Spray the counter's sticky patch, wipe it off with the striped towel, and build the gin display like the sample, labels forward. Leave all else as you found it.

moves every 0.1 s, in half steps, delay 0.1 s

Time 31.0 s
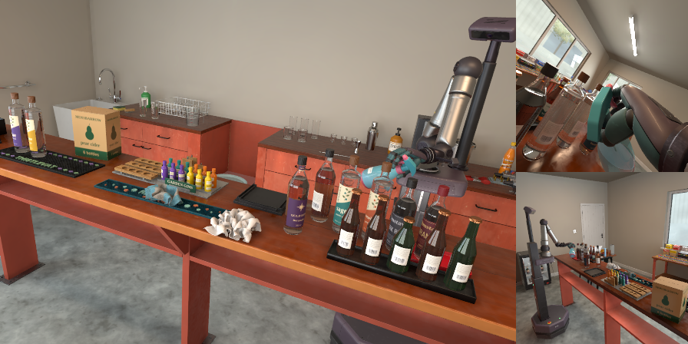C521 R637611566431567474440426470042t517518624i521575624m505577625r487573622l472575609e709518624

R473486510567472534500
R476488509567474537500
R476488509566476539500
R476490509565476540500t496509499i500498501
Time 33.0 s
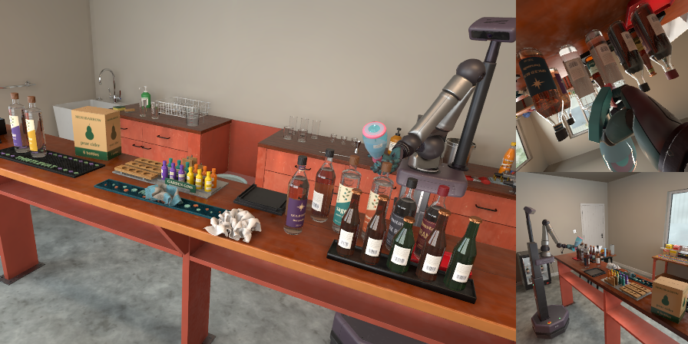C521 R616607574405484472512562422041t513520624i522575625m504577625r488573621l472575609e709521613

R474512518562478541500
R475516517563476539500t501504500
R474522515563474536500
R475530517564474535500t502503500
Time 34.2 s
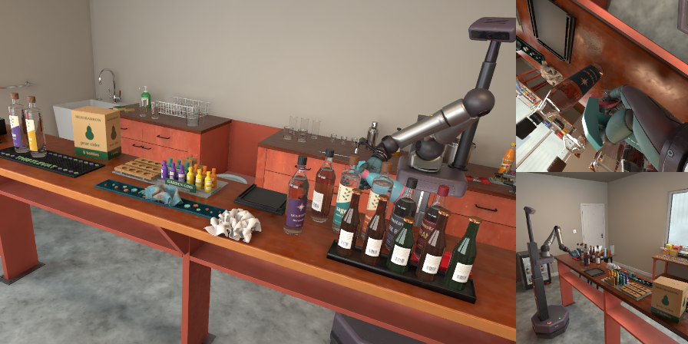C521 R606628578444502417476595519036t512522623i521573625m504574625r488572621l472575609e700547572

R488534509536478509500t503499501
R492520507521486505500t503498501i499500500m500499500
Rr500501500
R499502504504498498500
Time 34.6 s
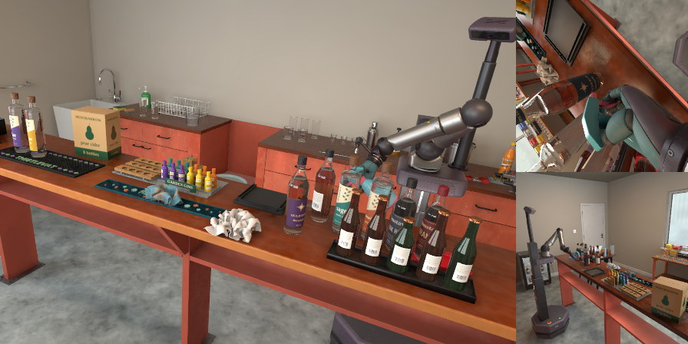C521 R605633579452513413468590531040t512520624i521574625m504575625r488572621l472575609e697553568

R500498503t503500500
Rt503499500
hold
hold
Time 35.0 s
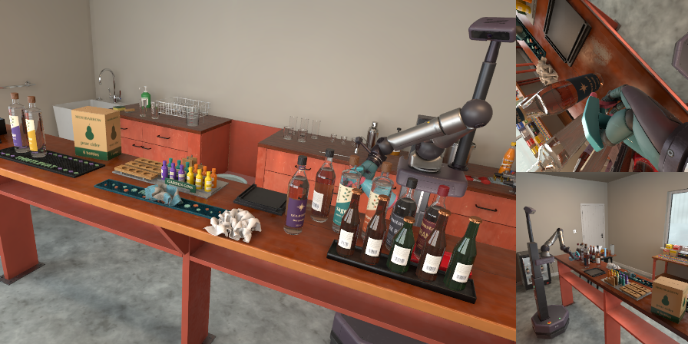C521 R605633579452514413469590532040t512519624i521574625m504575625r488572621l472575609e697553568

hold
hold
R502500501
hold
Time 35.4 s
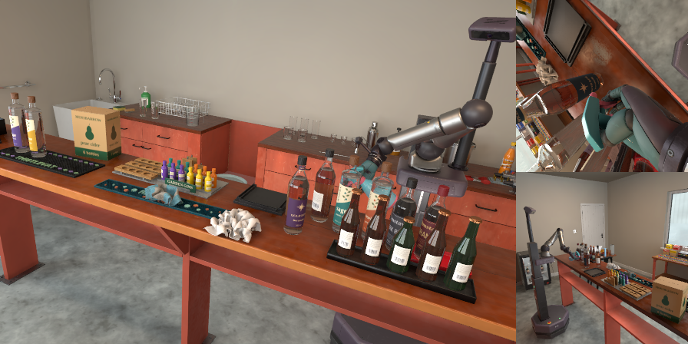C521 R605633579452514413469590531040t512519624i521574625m504575625r488572621l472575609e697553568

hold
hold
hold
R500498503t503505500i500497500m500497500
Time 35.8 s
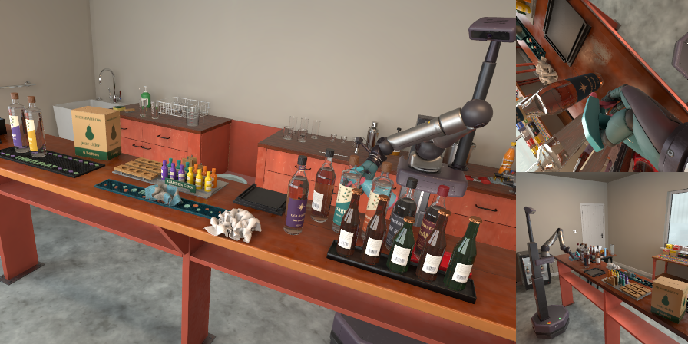C521 R605633579452514413469590531040t512519624i521574625m504575625r488572621l472575609e698553568

Rt504520496i500489498m500493498r500498500
Rt506534489i500482496m500489497r500496499l500499500
Rt506539484i499477493m500486495r500495499l500498500
Rt505529488r500495499l500497500
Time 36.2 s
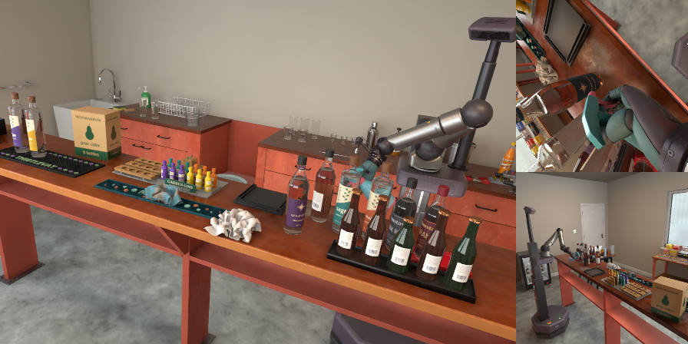C521 R605633579452514413469590531017t515535620i521567624m505567623r488569621l472575609e698553568

Rt503526489i499479493m500491498l500495500
Rt503524490i500481494m500496500r500497500l500495500
Ri500482495m500498501r500497500l501494500
Rt502526489
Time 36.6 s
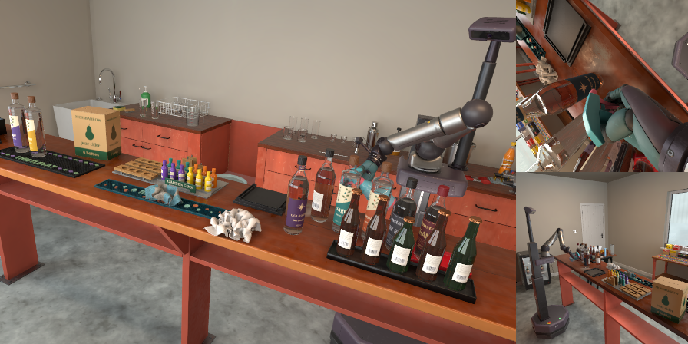C521 R605633579452514413469590531012t515535621i521563623m505561622r488565620l473572609e698553568

Rr500497500l500495500
hold
hold
Rt501527488r500497500l501495500
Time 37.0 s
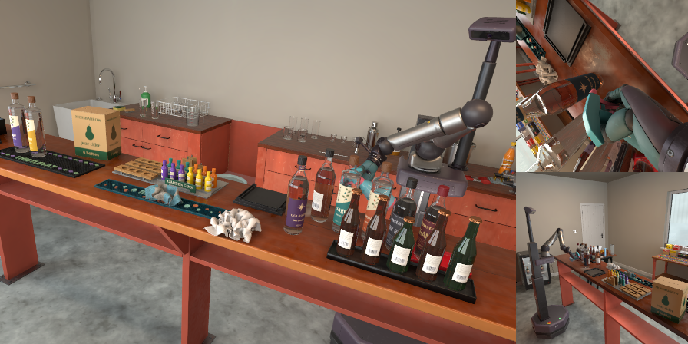C521 R605633579452514413469590531013t515534621i521564623m505562623r488562620l472571609e698553568

R500500503500500500500t500517494i500489497r500499500l501497500
Rt500503499i500498500m500499500r500501500l500499500
Rt500498500i500501500m500502500r500504500l500502500
Rt501498500i500503500m500503500r500506500l500505500
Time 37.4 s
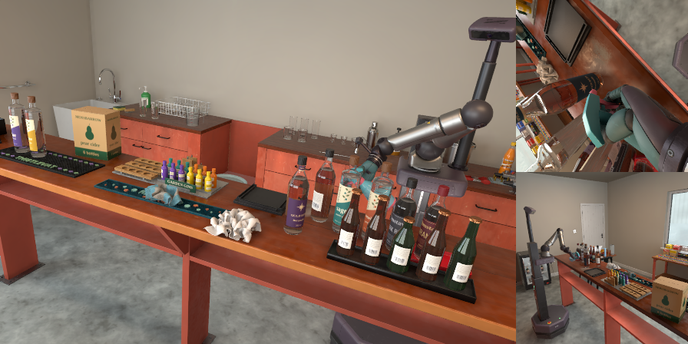C521 R605633579452514413468589532021t513529622i521567624m505565624r488562620l473571609e698553567

Rt502496500i500506500m500507500r500511501l500508500
R500498503t503493502i500509501m499508501r500511501
R500498503500500497500t503490502i500509501m499508500
Rt504490502i500507501m499506500r500504500
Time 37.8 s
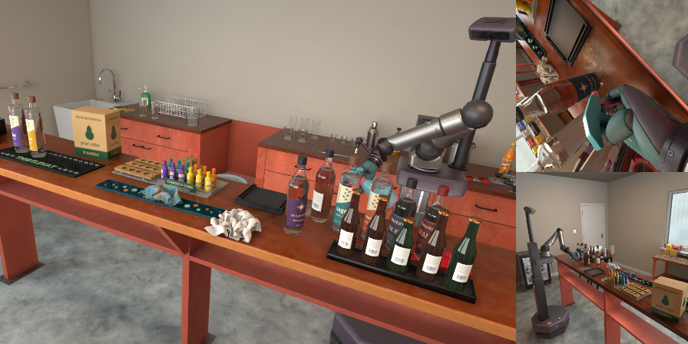C521 R605633579452514413468589532038t513523623i521576625m505576625r488574621l473579609e698553567

Rt504491502i500501501m499503501r500502500
Rt504493502i500497501m499501501
Rt501504500i500498500r500499500
Rt501516497i499496499m500498499l499499500
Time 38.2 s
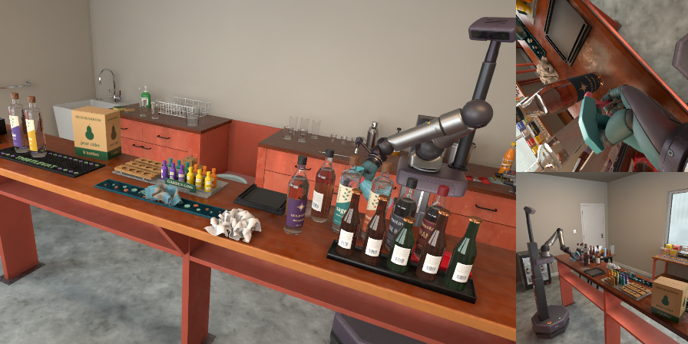C521 R605633579452514413468589532050t515514625i522579626m503579626r488576621l473579609e698553567

Rt501526495i499492499m501495499
Rt503524494i499487498m501494498l500498500
Rt502514497m500496499l500496500
Rt501507499i499492500m500498500r500499500l500498500
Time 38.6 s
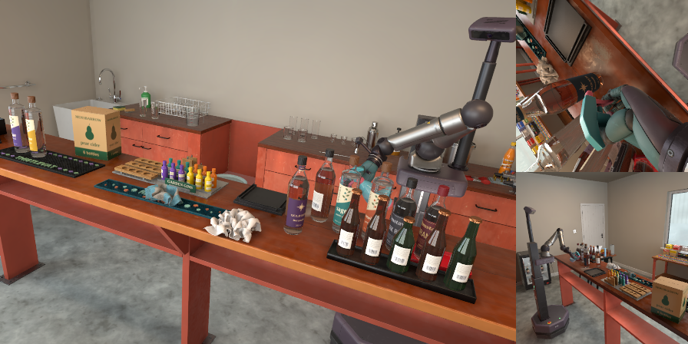C521 R605633579452514413468589532032t515528622i521576624m504575624r488575621l473579609e698553568

Rt499502501i499497501m500501501l500498500
Rt499505500i499496500m500500501l500496501
Rt501520494i499486497m501495499l500495501
Rt504536485i499477494m501490497
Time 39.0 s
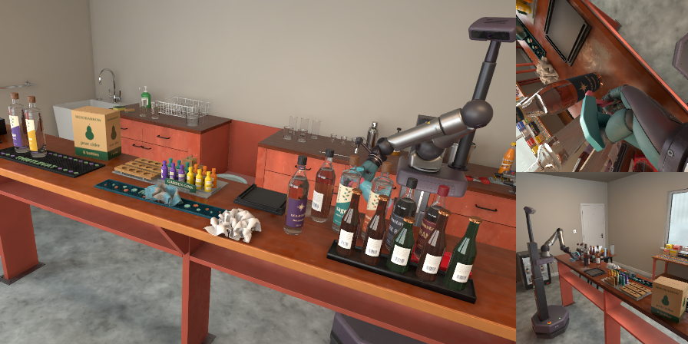C521 R605633579452514413468589532035t514525623i521576625m504576625r488574621l473577609e698553568

Rt504537484
Rt503533486i500481496m500490498r500497500l500495500
Rt501526489m500493499r500496500l500494500
Ri500484496r500496500l500493500
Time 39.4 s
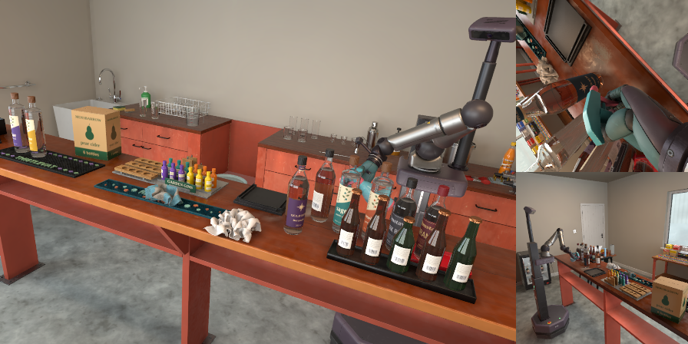C521 R605633579452514413468589532012t517538620i521566623m504565622r488571621l473576609e698553568

Rt500527488i499483496m500496500r500496500l500492500
Rl500492500
Rr499497500l500492500
Rt500528487i500483495m500498500r499497500l501492500
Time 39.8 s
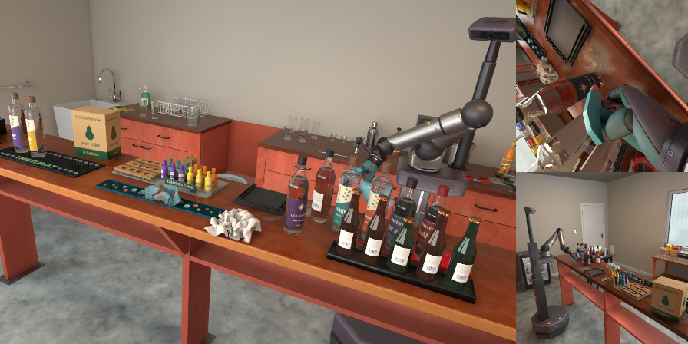C521 R605633579452514413468589532011t517538621i521565623m504562623r488567621l473575609e698553568

Rt500529487i500482495l501492500
Rt499529487
R492498504t499515495i499491498l500496500
R475498507t500500499i499500500m500501500r500501500l499500500
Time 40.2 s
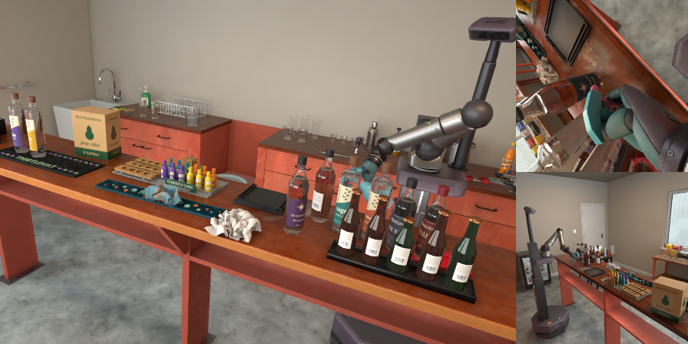C521 R605633579452514413468589532011t517537621i521565624m504561623r487565621l474575609e698553568

R460500508t500499500i500502500m500503500r500503500l500502500
R450500510t501498499i500503500m500504500r500506500l500504500
R457500508t501494500i500507500m500508500r500509500l500508500
R472498507t501489502i500509501m500508501r500508500
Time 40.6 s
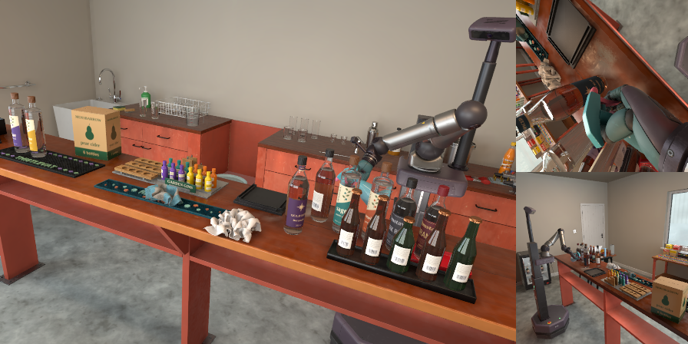C521 R598633580452514413468589532027t515529622i521571624m505570624r487571621l473579609e691554567

Rt501487502i500509501m499508501l499500500
Rt502488502m499505501
Rt502490501i500498500m499503501
Rt503493501m500499501l500498501
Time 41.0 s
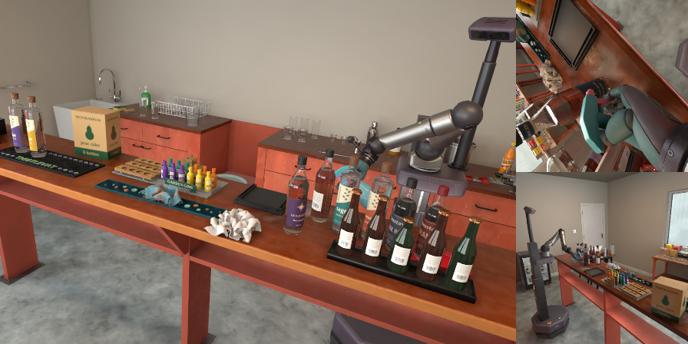C521 R596633580452514413468589532048t514516624i521580625m504579625r487576621l472579609e689555567

Rt502507500i499497500m500499500r500498500l500497500
Rt502522497i499494500m500495499
Rt503534492i499488499m500493498l500498500
Rt505539486i499478496m500490498l500497500
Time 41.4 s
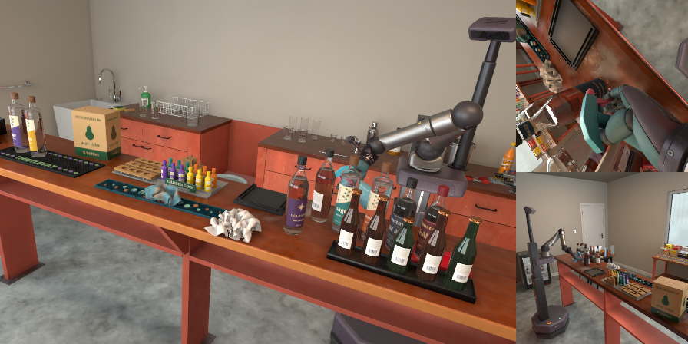C521 R597633580452514413468589532035t515526623i521578625m504575624r487574621l473578609e689555567

Rt504534486i499475494m500491498l500494500
Rt502528488i499480495m501494498l500492500
Rt500526489i500483496m501493498r500495500l501491500
Rt499523490i500488497l501491500
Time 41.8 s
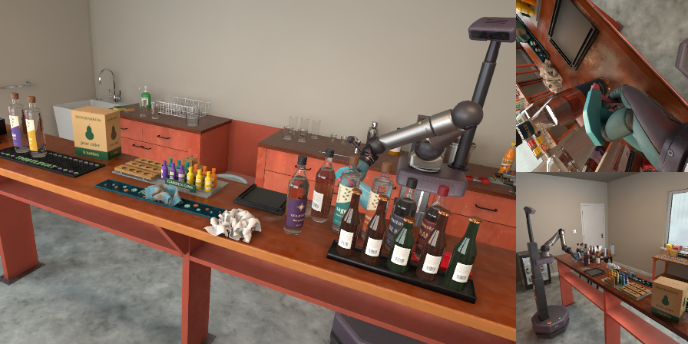C521 R597633580452514413468589532012t518538620i520566622m504566622r487573621l472576608e689555567

hold
Rl501491500
Rt499526488i500486497m500497500r500497500l501491500
hold
